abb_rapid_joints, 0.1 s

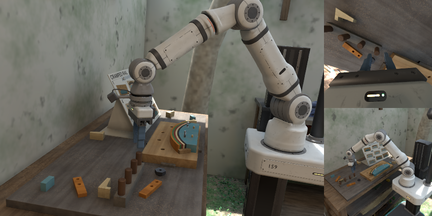R joints 57 35 92 0 53 -2, 379 -484 130, 0 0 -100, -81 -58 0, 36. Torso joints 469. Base. Camera 1165 -223 457, -94 -23 -25, -26 96 7
MoveAbsJ [56.6,35.1,91.7,-0.1,53.3,-2.0], vmax, fine, tool0;
g_MoveTo 36.3;
Set_torso [469.0];
Set_base [0.0,0.0,0.0];

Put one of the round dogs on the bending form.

MoveAbsJ [56.5,35.4,91.9,-0.1,52.7,-1.9], vmax, fine, tool0;
Set_base [0.2,0.0,0.0];
